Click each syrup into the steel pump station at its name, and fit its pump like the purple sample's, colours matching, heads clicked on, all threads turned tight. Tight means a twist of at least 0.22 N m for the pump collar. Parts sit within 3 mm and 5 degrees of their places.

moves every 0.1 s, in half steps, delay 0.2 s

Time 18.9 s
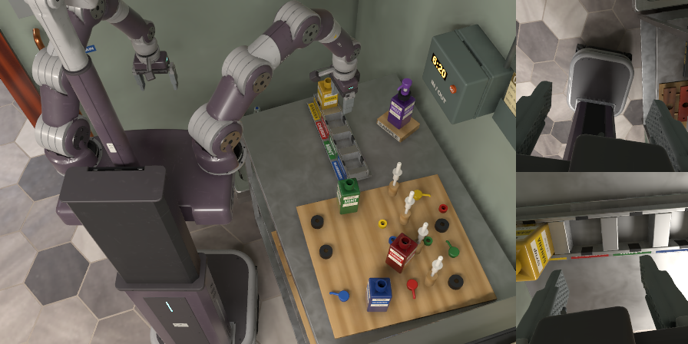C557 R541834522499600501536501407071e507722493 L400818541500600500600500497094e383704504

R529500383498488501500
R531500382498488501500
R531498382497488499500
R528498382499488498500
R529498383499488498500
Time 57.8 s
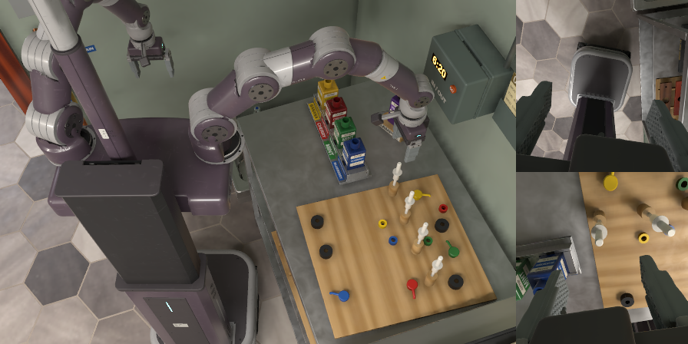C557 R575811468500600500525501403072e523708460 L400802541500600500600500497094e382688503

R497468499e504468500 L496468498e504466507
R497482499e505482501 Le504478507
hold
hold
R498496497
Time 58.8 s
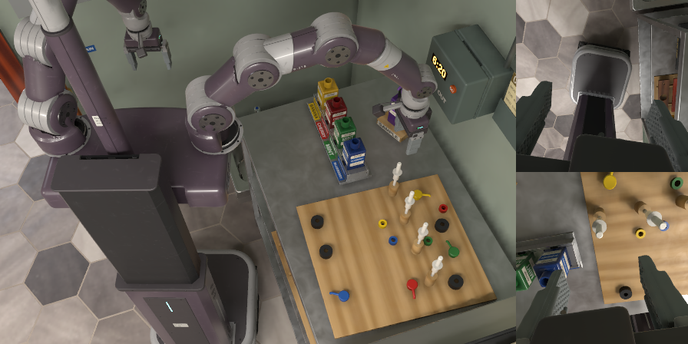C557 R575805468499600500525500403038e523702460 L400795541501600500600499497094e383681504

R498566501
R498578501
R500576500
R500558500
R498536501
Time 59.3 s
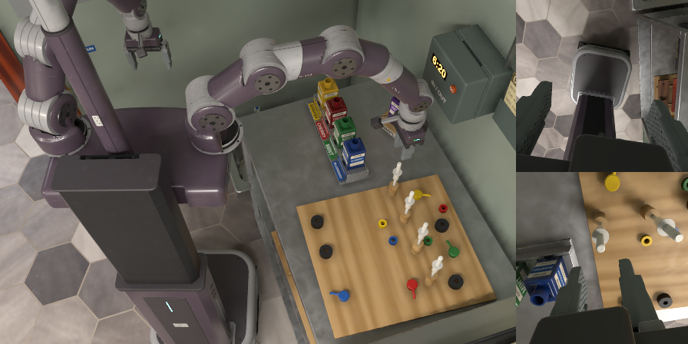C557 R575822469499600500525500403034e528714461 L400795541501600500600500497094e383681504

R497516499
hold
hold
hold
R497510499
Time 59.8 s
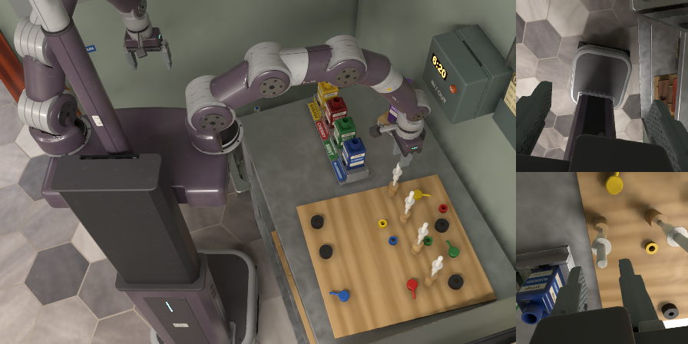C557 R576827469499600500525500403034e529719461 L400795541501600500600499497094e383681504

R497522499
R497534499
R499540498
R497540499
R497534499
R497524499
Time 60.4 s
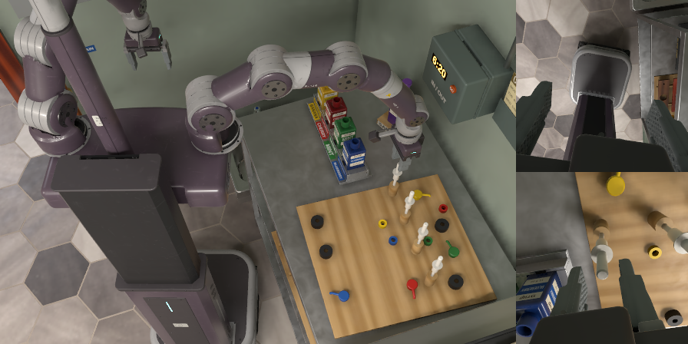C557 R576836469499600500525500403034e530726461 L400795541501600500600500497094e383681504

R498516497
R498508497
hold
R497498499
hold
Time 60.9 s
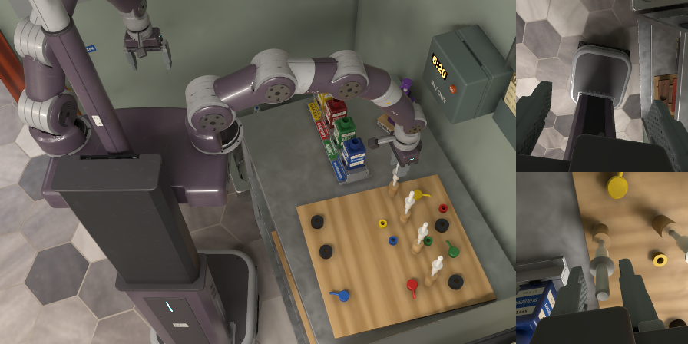C557 R576841469499600500525500403034e531730461 L400795541500600500600500497094e383681504

R497498499500500500476
hold
hold
R496496498500500500497
hold
hold
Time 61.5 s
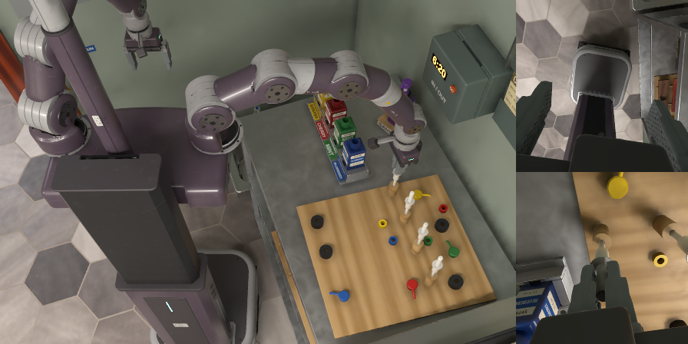C557 R576841469499600500525500403011e531730461 L400795541500600500600500497094e383681504

R499496498
R499484498
R499466498
R498440497
R496420500
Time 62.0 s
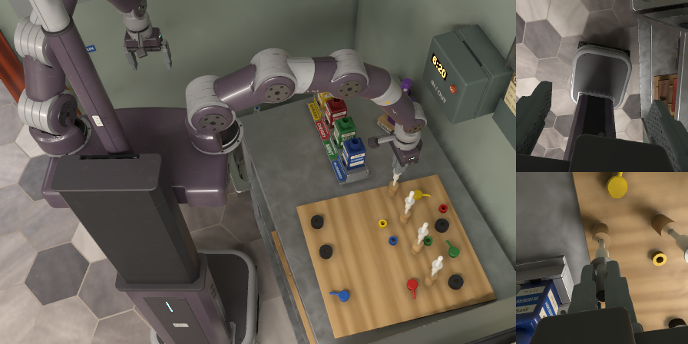C557 R576838469499600500525500403011e531727461 L400795541500600500600500497094e383681504

R492412510
R484418524
R471434549
R460450574
R453462590
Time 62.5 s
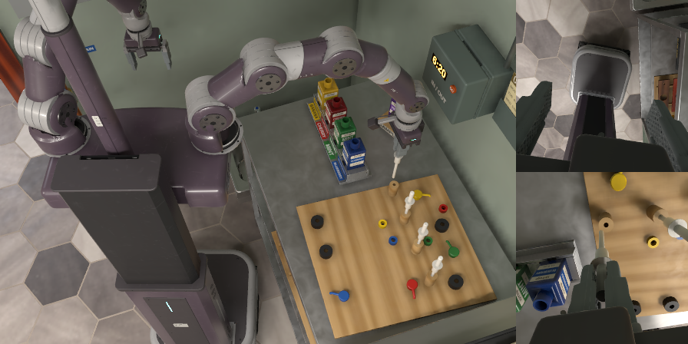C557 R573819474500600500525500403011e526710464 L400795541500600500600500497094e383681504

R452466596
R448466598
R448466598
R448468598
R448468598
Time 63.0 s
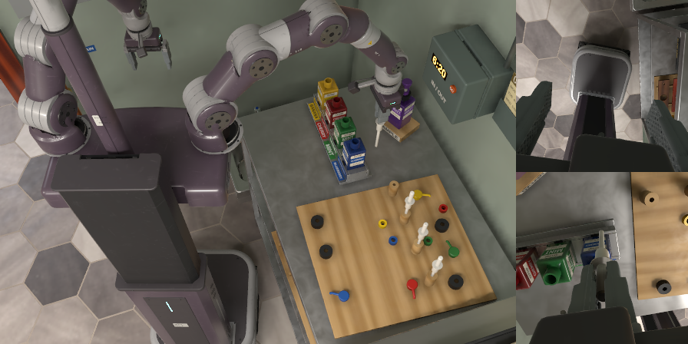C557 R560810498500600499525499403011e517701478 L400795541500600500600500497094e383681504

R447470599
R448472598
R448476600
R449480599503500501500
R448484600
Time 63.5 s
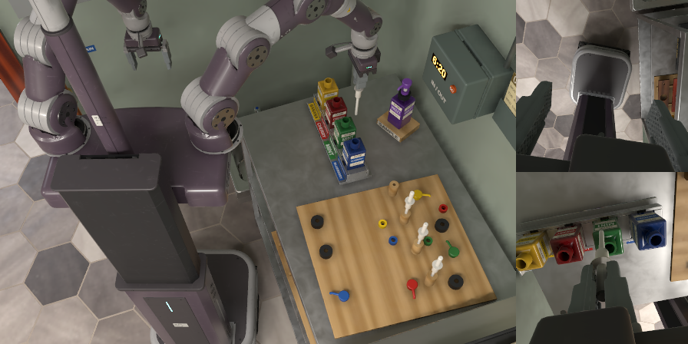C557 R547803524500600499525499403011e507698492 L400795541500600500600500497094e383681504

R447490599
R448494598
R453496590
R463496571
R475498545
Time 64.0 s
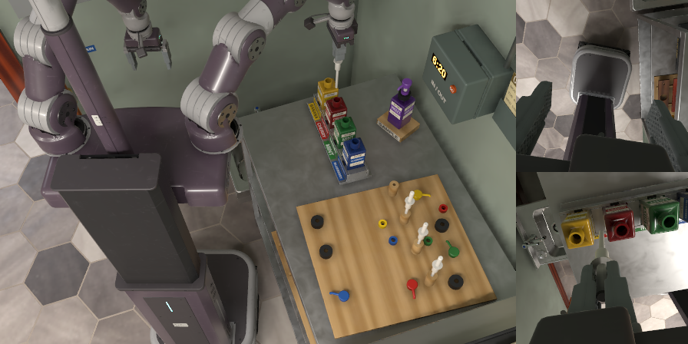C557 R534801549499600499525500403011e499703505 L400795541500600500600500497094e383681504

R487498521
hold
hold
hold
R496508498
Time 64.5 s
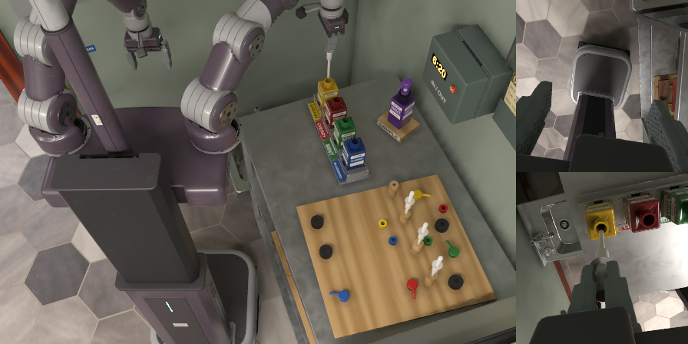C557 R531801555499600500525500403011e498705508 L400795541500600500600500497094e383681504

R497522499
R497546499
R497564499
R498580497
R498582497
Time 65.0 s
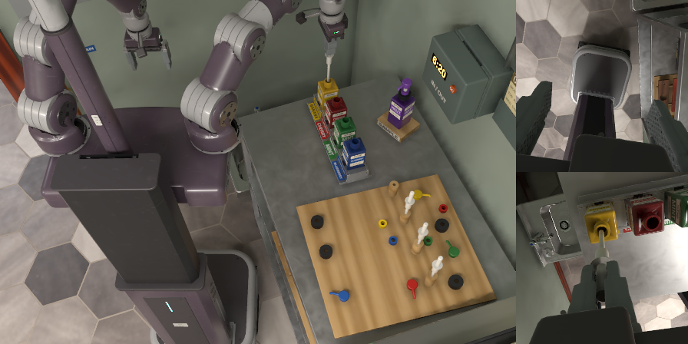C557 R531810555499600500525500403011e499711510 L400795541501600500600499497094e383681504

R498570497
R497550499
R496534498
R496528498
R498530497
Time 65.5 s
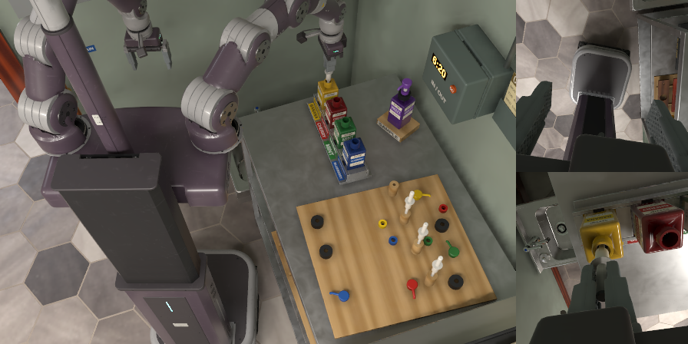C557 R531826555499600500525500403011e501723512 L400795541500600500600500497094e383681504

R499534498
R498530497
R497518499
R497508499
hold
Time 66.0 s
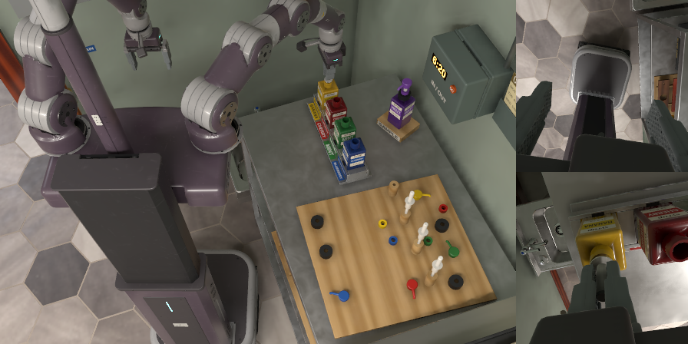C557 R531834555499600500525500403011e501730513 L400795541500600500600500497094e383681504

hold
hold
R498496497500500500523
hold
hold
hold
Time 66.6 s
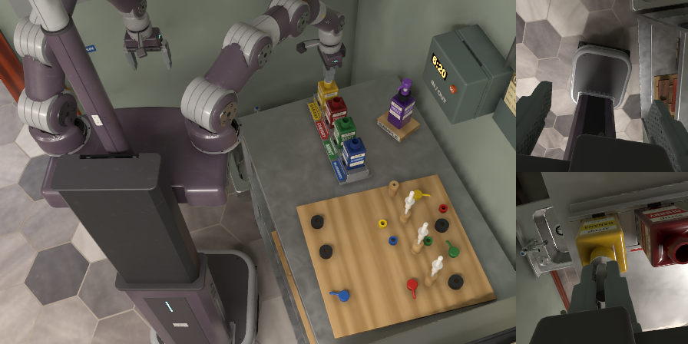C557 R531835555499600500525500403031e501731513 L400795541500600500600500497094e383681504

R497490499
R497476499
R499458494
R503440485
R508440463
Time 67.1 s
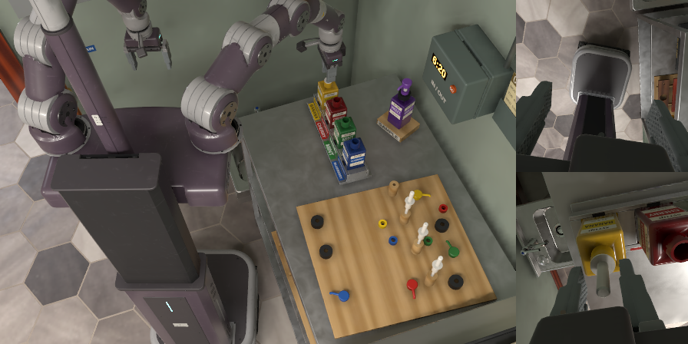C557 R531832555499600500525500403034e501727512 L400795541500600500600500497094e383681504

R515458435 L498498497
R523480410
R527494396
R530500389
R529502388
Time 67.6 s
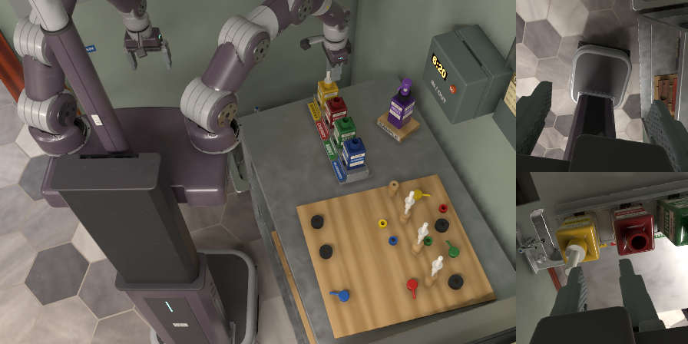C557 R535822541499600501525501403034e505713503 L400795541501600500600500497094e383681504

R528504386
R528504386
R526504387
R527502389
R529502388
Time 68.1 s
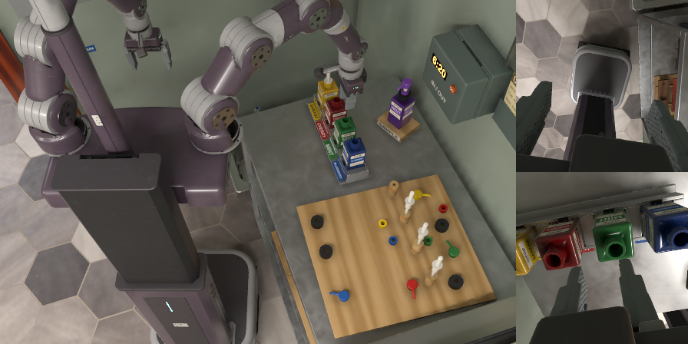C557 R544823513499600501525501403034e513707488 L400795541501600500600499497094e383681504

R529504388
R529504388
R527504389
R527504389
R529504388
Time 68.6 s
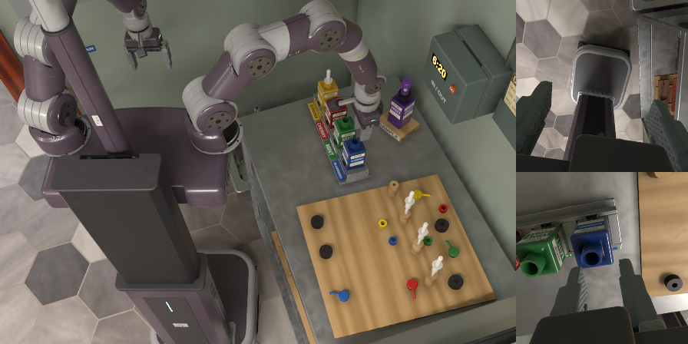C557 R552824485499600501525501403034e520707471 L400795541501600500600499497094e383681504

R529504388
R529504388
R530504385
R528504386
R528504391
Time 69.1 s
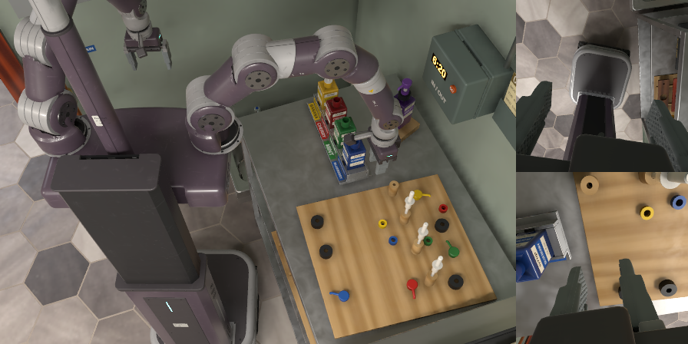C557 R560826457499600501525501403034e524709452 L400795541501600500600499497094e383681504

R528504393
R525504411
R517502434
R508500463
hold
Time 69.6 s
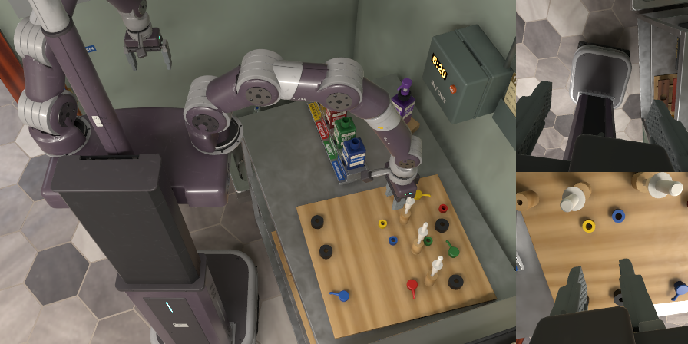C557 R568827432499600501525502403034e526715437 L400795541501600500600499497094e383681504

hold
hold
hold
hold
R500498500
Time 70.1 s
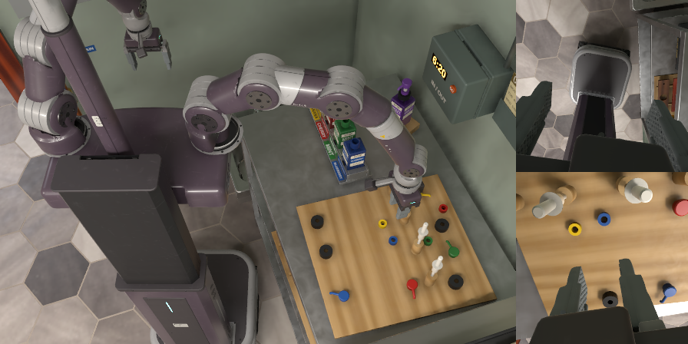C557 R568828429499600501525501403034e526715436 L400795541500600500600500497094e383681504

hold
hold
hold
B497498505
B488492519
B476484537
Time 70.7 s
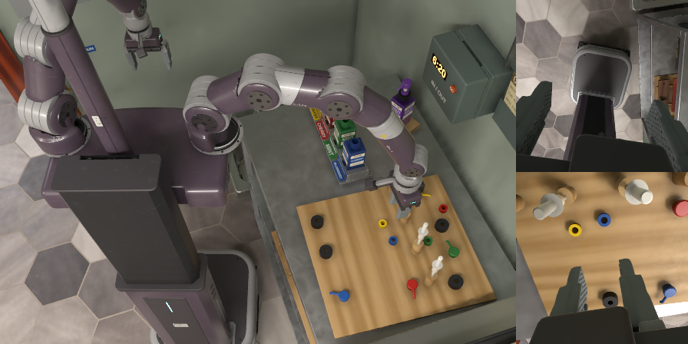C557 R569828430499600501525501403034e526715436 L400795541501600500600499497094e383681504

B467477552
B463474558
B464475557
B471480546
B483489527
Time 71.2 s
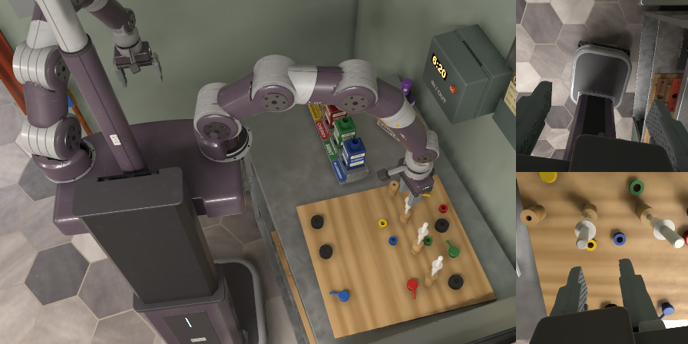C557 R579828441499600501541501409034e536715441 L394795521500600501599500514094e383681483

hold
hold
hold
hold
hold
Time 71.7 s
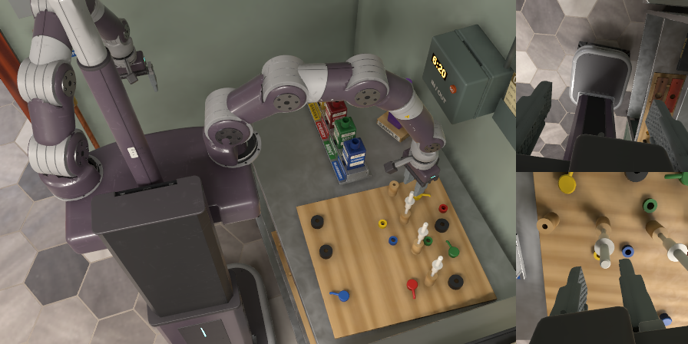C557 R580827446499600500546500411034e538715443 L390796518501600500598499519094e383682477

hold
hold
hold
hold
hold
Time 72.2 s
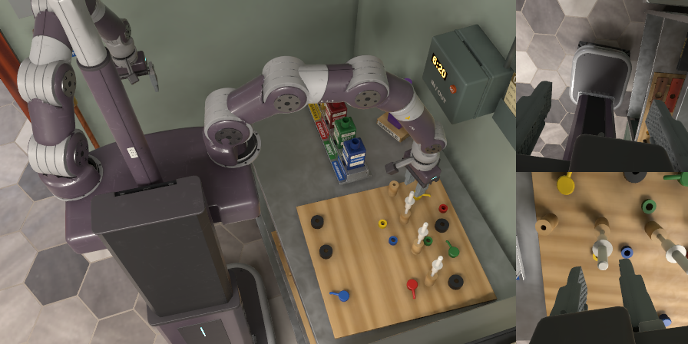C557 R581828445499600501545501411034e538715443 L392795517500600501598500519094e383681477

R499510498
R500524496
R498536497
R498540497
R496540498
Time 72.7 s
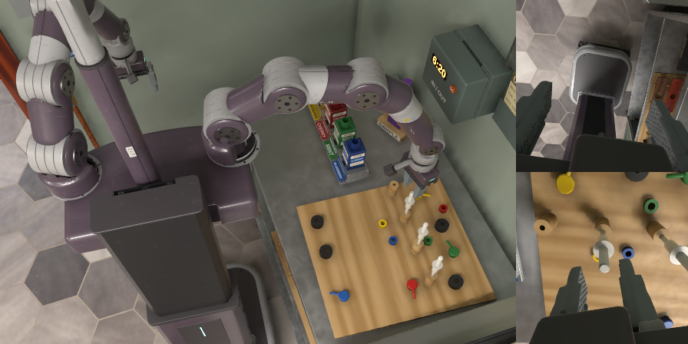C557 R581832445499600500545501411034e539719443 L392795517500600501598500519094e383681477

R499534498
R497526499
R497516499
R497508499
hold
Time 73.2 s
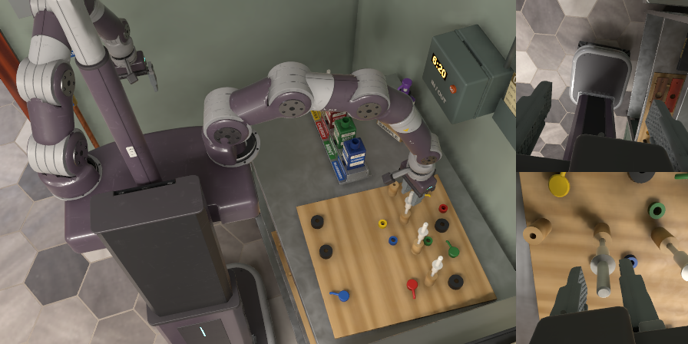C557 R581841445499600500545501411034e540726443 L392795517500600501598500519094e383681477

hold
hold
R497498499500500500475
hold
hold
hold
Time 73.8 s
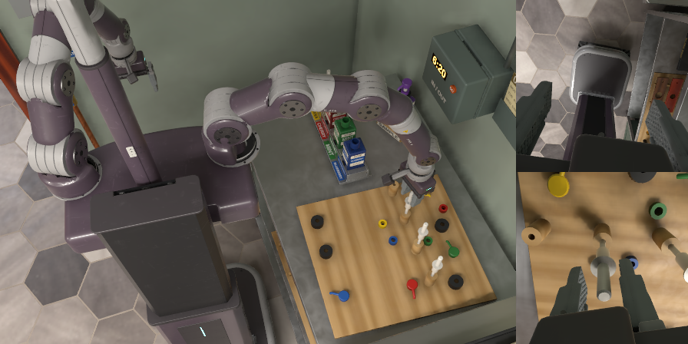C557 R581841445499600500545501411011e540727443 L392795517500600501598500519094e383681477

R499490498
R499474498
R497450499
R496426498
R494414506
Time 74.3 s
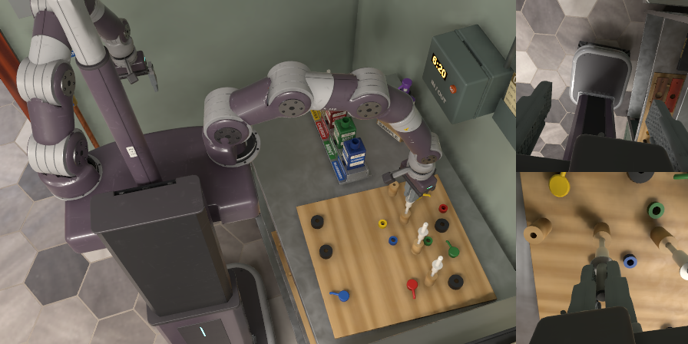C557 R581836445499600500545501411011e540722443 L392795517500600501598500519094e383681477

R488414519500500500500
R475428545
R463446571
R454460592
R450466601
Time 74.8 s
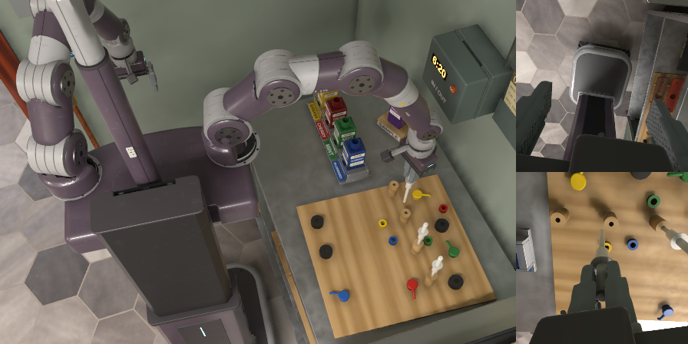C557 R576817453500600500545500411011e533705448 L392795517500600501598500519094e383681477

R450468604
R449468602
R448470600
R449470602
R449470602
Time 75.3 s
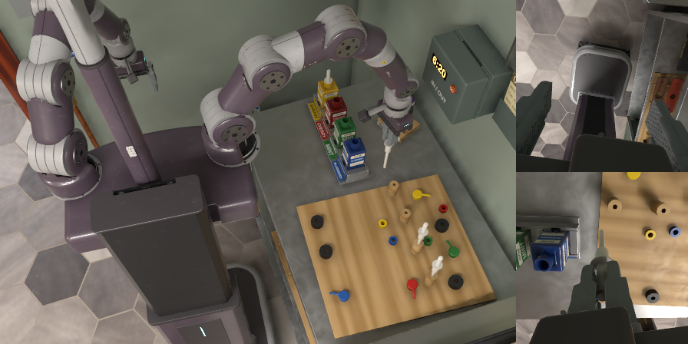C557 R564810479500600500545500411011e524696463 L392795517500600500598500519094e383681477

R448472605
R448474605
R448476605
R449482602
R447486603
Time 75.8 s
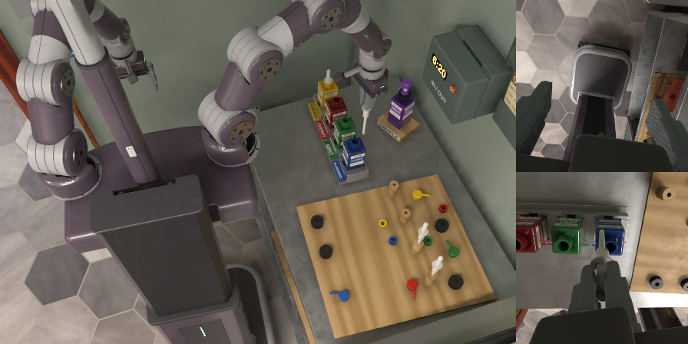C557 R551803505500600499545499411011e514693478 L392795517500600500598500519094e383681477

R449490602
R449496599
R459498584
R469498558
R482498532
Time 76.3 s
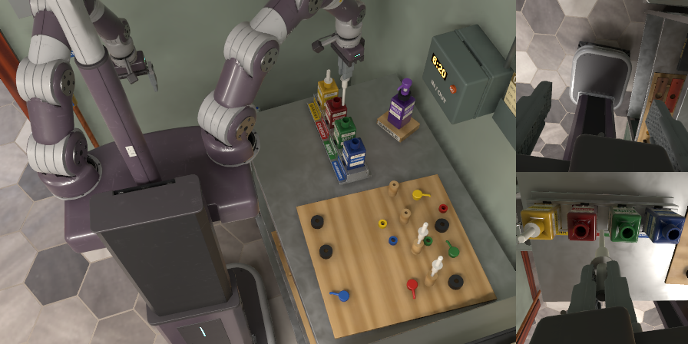C557 R538801530499600499545499411011e506696491 L391795517500600500598500519094e383681477

hold
hold
R499498498
hold
R497502499
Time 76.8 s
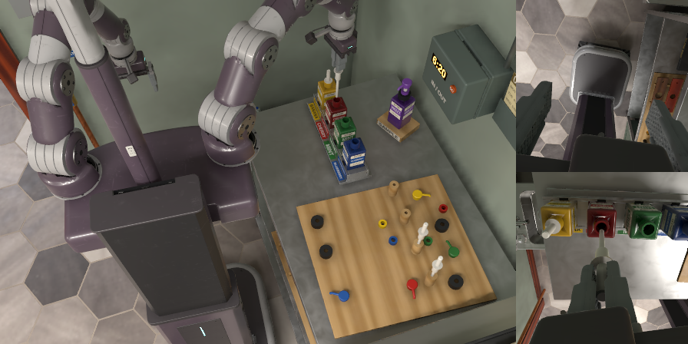C557 R536802535499600500546500411011e505697493 L392795517500600501598500519094e383681477

R499512498
R501532497
R501554497
R498572497
R499582498
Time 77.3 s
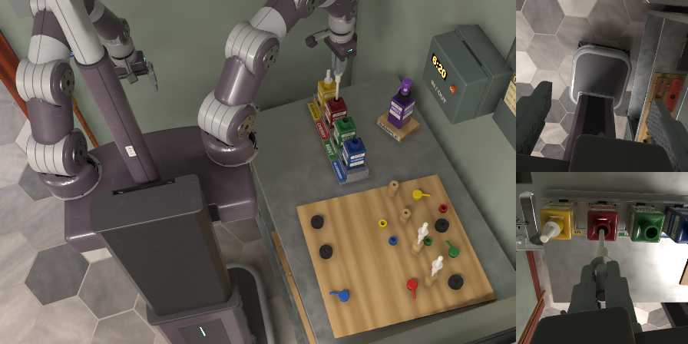C557 R536808535499600499546500411011e507702495 L391795517500600500598499519094e383681477

R499578498
R498560497
R498540497
R498530497
R499530498
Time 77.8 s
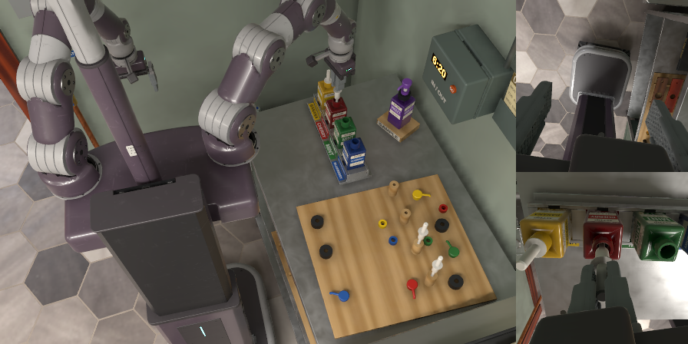C557 R536826535499600499546500411011e510715499 L392795517500600500598500519094e383681477

R497534499
R497532499
R499524498
R499514498
hold
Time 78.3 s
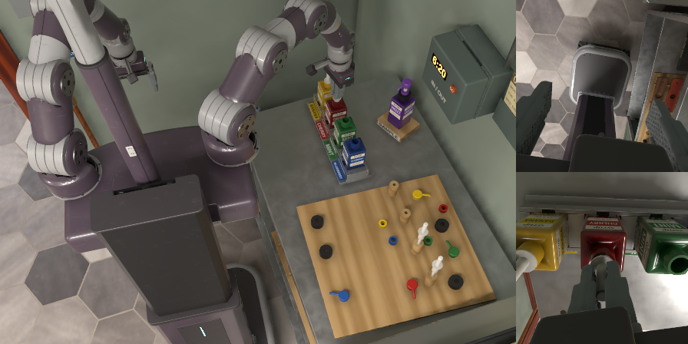C557 R536834535499600499545500411011e511722500 L392795517500600500598500519094e383681477

hold
hold
R499498498501500502523
hold
hold
hold
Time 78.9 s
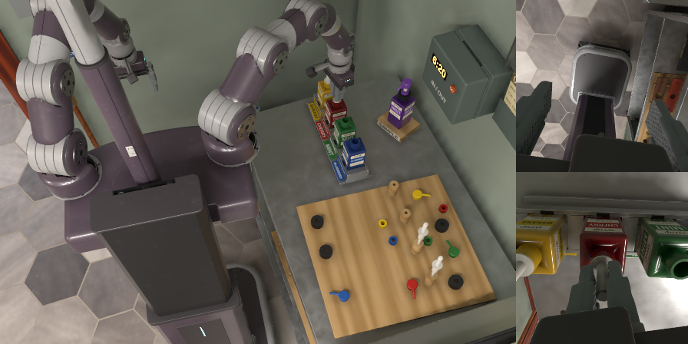C557 R536835535498600500545500411034e511723500 L392795517500600500598500519094e383681477

R496494498
R498482497
R500466496
R502446487
R508436474
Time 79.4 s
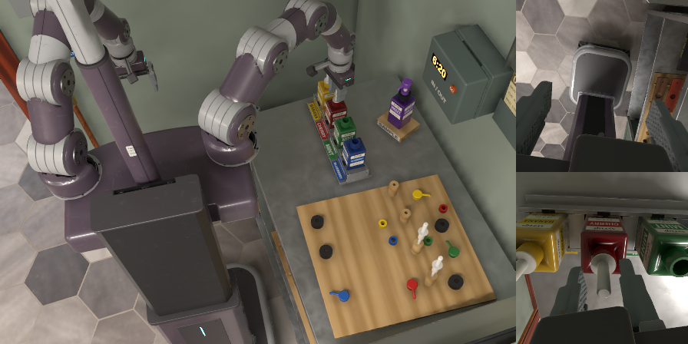C557 R536832535498600500545501411034e511720499 L392795517500600500598500519094e383681477

R521448448
R532470421
R539490401500500500500
R541500392
R543504387
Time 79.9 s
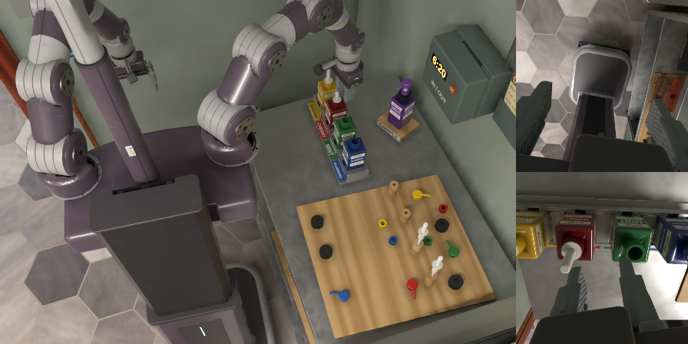C557 R543822520499600501546501411034e515708490 L391795517500600500598499519094e383681477

R544504389
R545502390499500498500
R544504389
R544504389
R545504388
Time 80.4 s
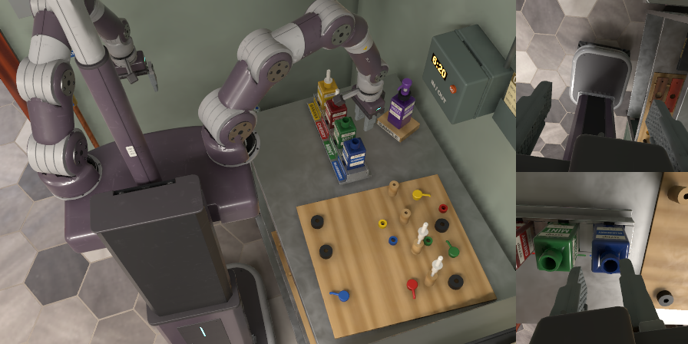C557 R555823493499600501546502411034e524706474 L391795517500600500598499519094e383681477

R545504388
R544504386
R545504388
R545504388
R543506387
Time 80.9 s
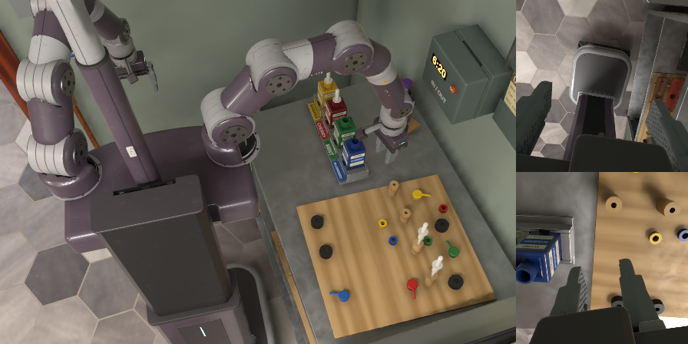C557 R567825465499600501546502411034e532708455 L392795517500600500598499519094e383681477

R545504388
R545504388
R545506390
R543506391
R537504402
